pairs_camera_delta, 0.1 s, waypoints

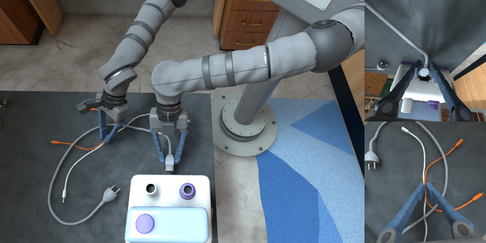R -254 53 755, -33 72 61, -76 -59 28, 2. L -37 107 682, -1 83 56, 100 2 0, 24. Camera 719, 1 -44 -90

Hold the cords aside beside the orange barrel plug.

R: position x=+1 y=+0 z=+0 rotation rx=-0.2 ry=+0.1 rz=-0.1 grip=-2 | L: position x=+6 y=+10 z=-8 rotation rx=-0.3 ry=-0.6 rz=+0.6 grip=-24
